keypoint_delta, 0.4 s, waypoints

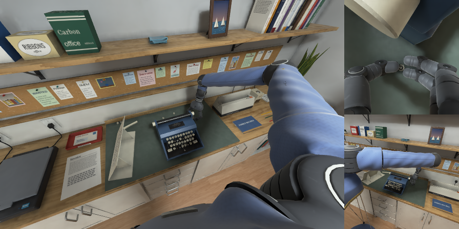R 184 802 744, -17 96 -20, -76 0 65, 8, tips 0 -17 158, 15 13 159, -15 14 160. Base. Head -20 45. Camera 832, 0 71 70, 100 0 0

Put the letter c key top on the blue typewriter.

R499485501497501502505501496t500503499i500499499m500497499 B500500500 E500500
